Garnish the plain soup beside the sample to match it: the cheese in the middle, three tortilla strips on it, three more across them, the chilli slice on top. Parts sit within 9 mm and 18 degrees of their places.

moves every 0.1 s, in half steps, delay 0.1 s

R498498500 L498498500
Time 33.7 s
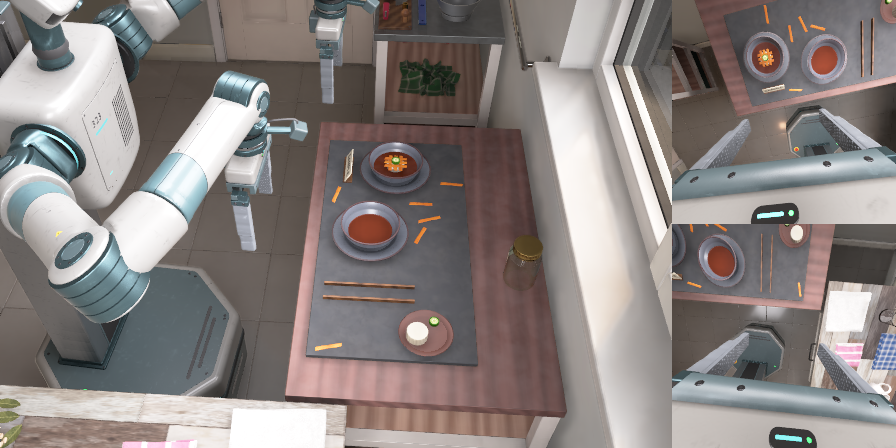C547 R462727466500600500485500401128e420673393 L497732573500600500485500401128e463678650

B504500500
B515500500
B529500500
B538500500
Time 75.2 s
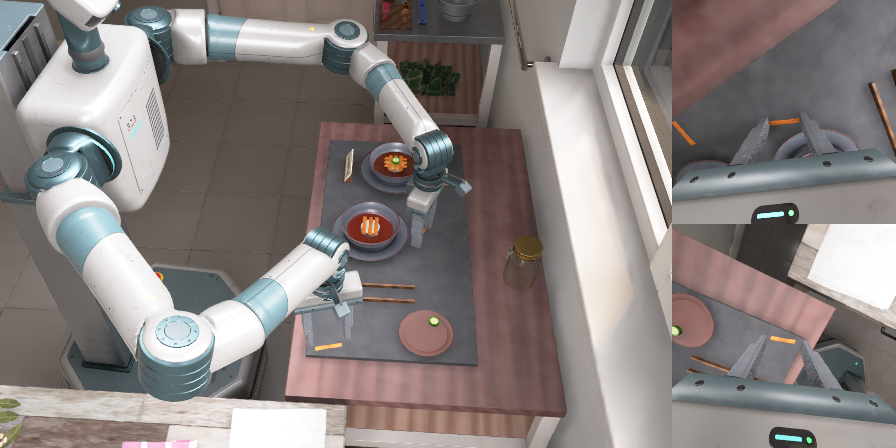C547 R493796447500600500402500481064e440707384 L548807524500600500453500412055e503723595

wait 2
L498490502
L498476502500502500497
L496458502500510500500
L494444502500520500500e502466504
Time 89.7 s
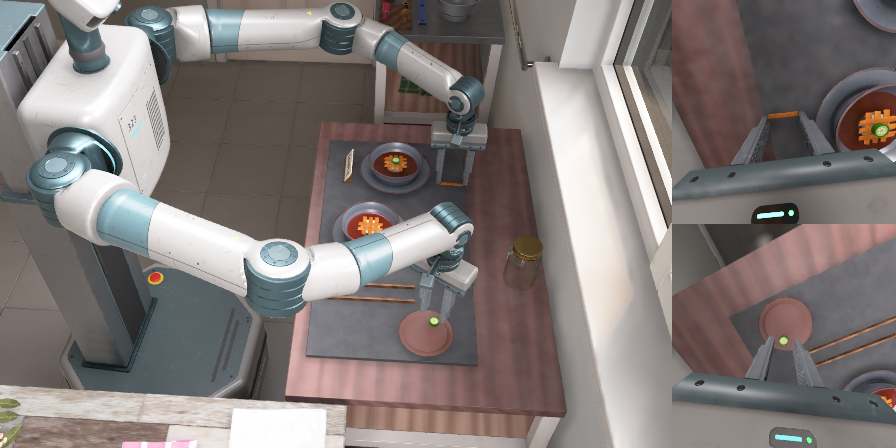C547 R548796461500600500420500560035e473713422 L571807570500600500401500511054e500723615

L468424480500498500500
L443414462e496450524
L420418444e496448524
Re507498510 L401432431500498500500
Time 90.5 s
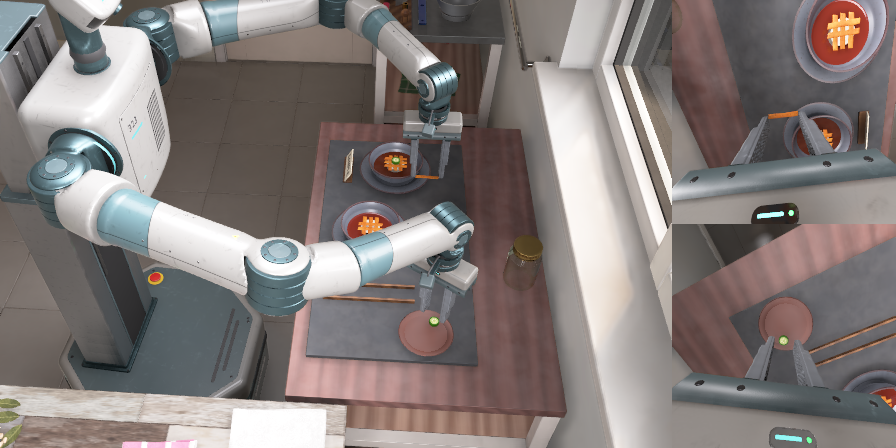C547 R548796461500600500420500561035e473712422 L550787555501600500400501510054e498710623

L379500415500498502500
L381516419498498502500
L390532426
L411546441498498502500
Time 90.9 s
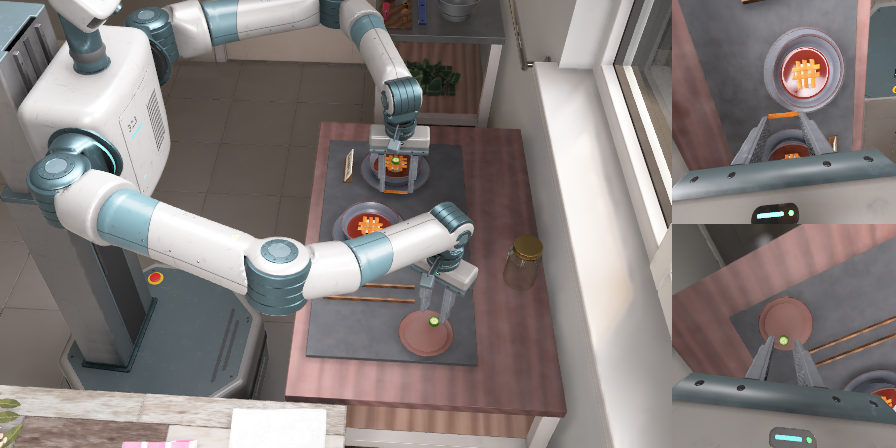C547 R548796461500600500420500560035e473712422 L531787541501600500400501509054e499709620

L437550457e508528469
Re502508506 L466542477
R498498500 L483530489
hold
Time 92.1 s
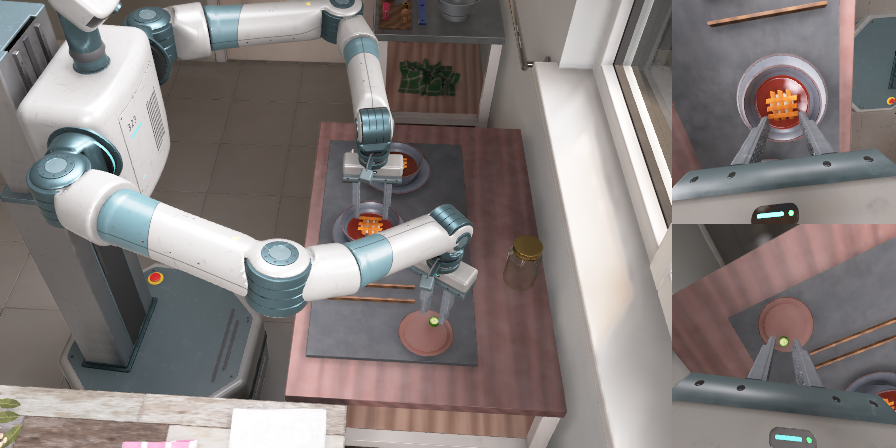C547 R548798461500600500420500560029e473713422 L518798532500600500400500508054e501716615

R498544500
R498530500
R498514500 L498500500
hold
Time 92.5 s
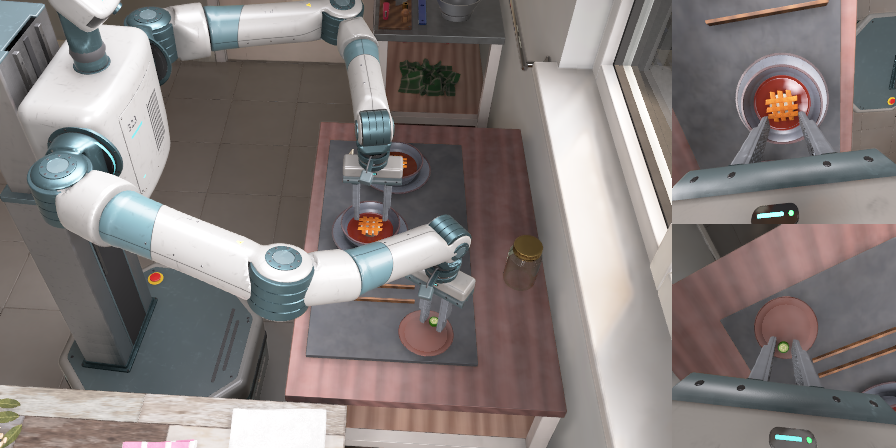C547 R548805461500600500420500560029e474717423 L518799532500600500400500508054e501716614

R498500500
R498498500500500500497 L498498500500500500508
R498498500500500500496
hold
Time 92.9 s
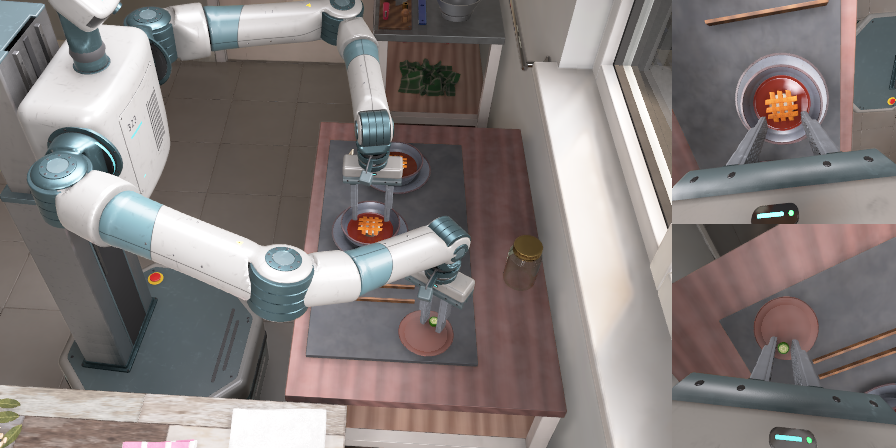C547 R548806461500600500420500560025e474718423 L518799532500600500400500508062e500717614

R498498500500500500497
hold
R498498500500500500497
hold
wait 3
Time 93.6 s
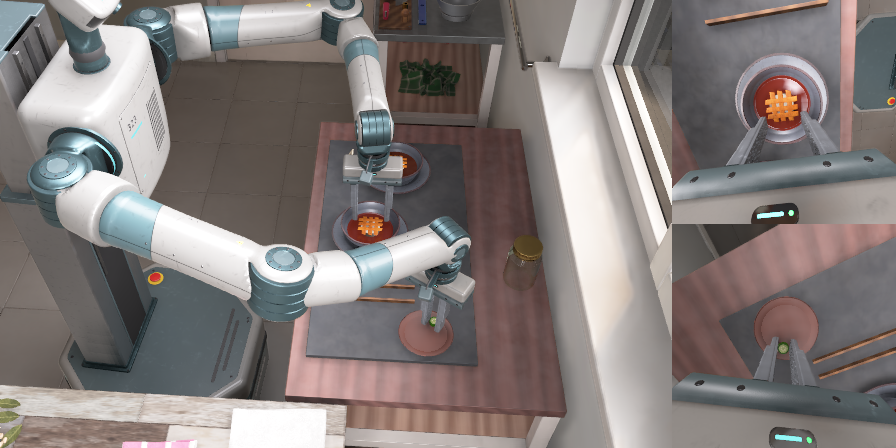C547 R548806461500600500420500560021e474718423 L518799532500600500400500508062e501717614

L498496502
L498486502
L498472502
L494446504
Re505506508 L485424509e499454510
L466410525
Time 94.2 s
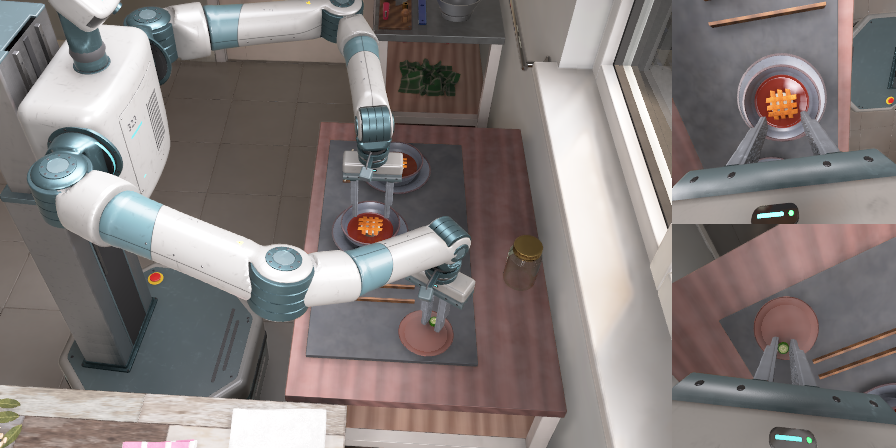C547 R548806461500600500420500560021e474718423 L518795533500600500400500508062e500715615

L443408540
L418428560
L403450574
L392478582
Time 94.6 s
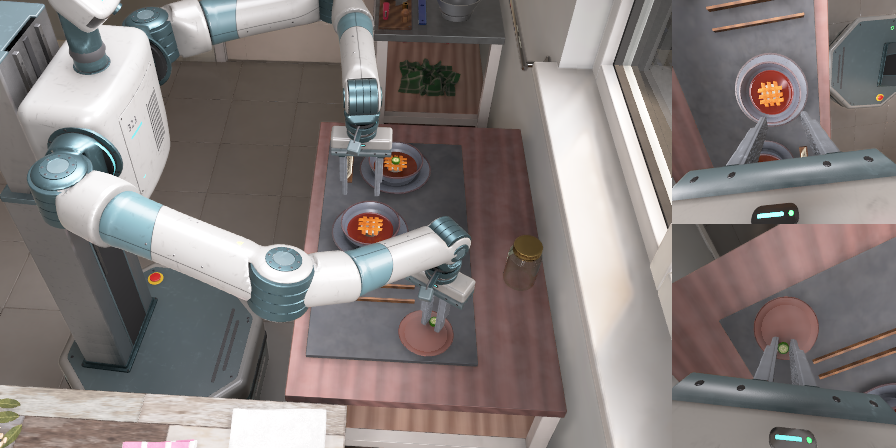C547 R548806461500600500420500560021e474718423 L510781538501600499400501508062e498705622

L388498583e466498581
L388514583e464504579
L392524578
L407526569
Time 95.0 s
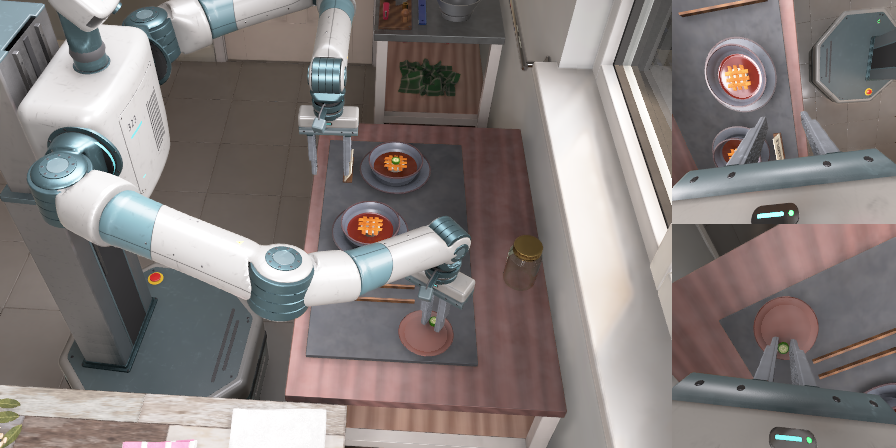C547 R548806461500600500420500560021e474718423 L492779552501600499400501508062e492704637

L424524556
L447518538502500502500
L466512523
hold
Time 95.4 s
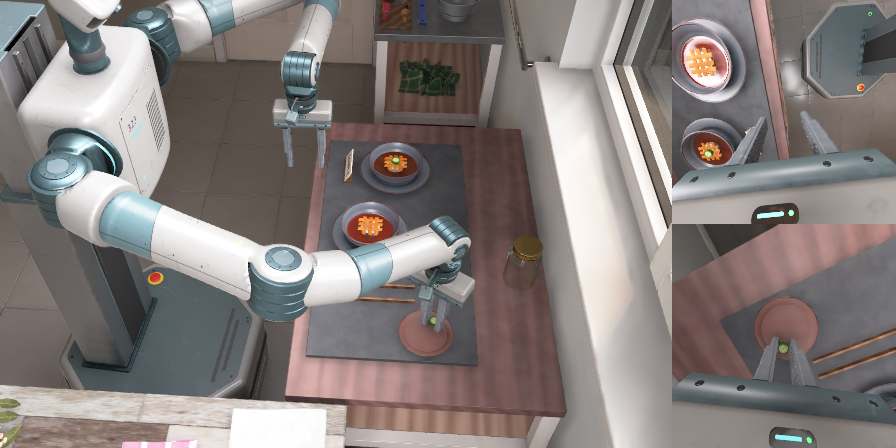C547 R548806461500600500420500560021e474718423 L479783562501600499400501508062e487707646

hold
hold
hold
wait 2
L498500498
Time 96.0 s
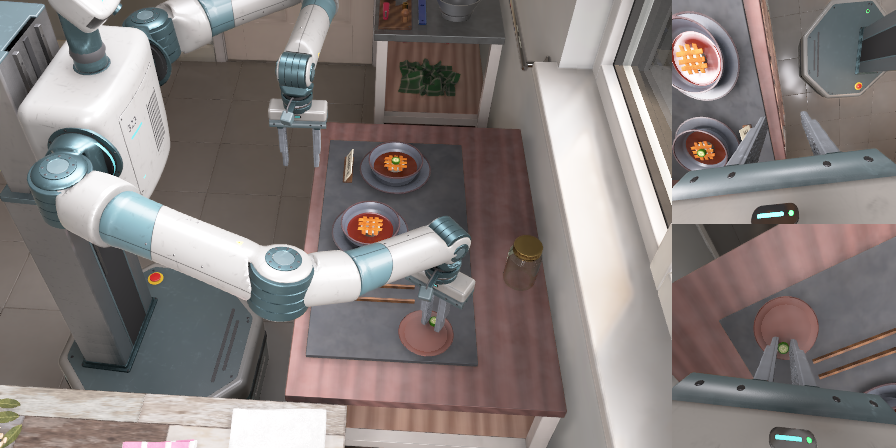C547 R548806461500600500420500560021e474718423 L477784563500600500400500508062e487707647

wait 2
R498488500
R496474502502500498500
R493452511
R484434525
R472426552500500500500
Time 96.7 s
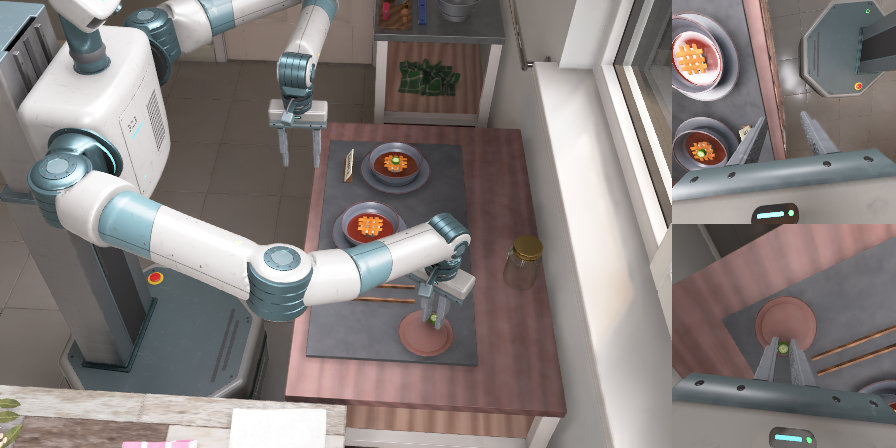C547 R547803461500600500420500560021e473716422 L477784563500600500400500508062e487707647

R460428579
R449440600
R444452611
R441466615e517470539
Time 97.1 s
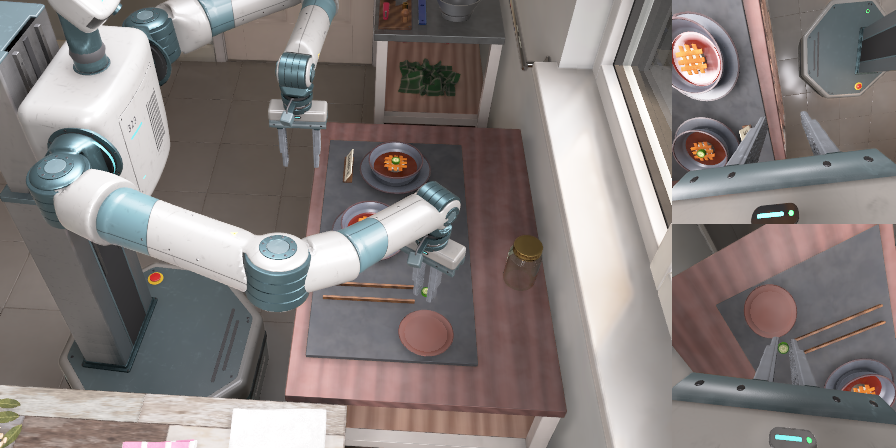C547 R542791473501600500420501560021e474709423 L477784563500600500400500508062e487707647

R439478617e519478545
R439488619
R439494619
R439502619
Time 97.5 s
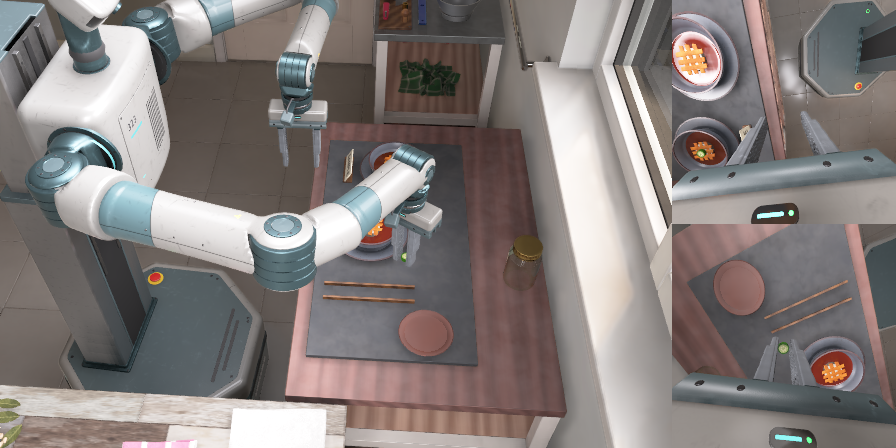C547 R532787492501600500420501560021e476704429 L477784563500600500400500508062e487707647

R439508617
R442518613
R446526604
R456532584
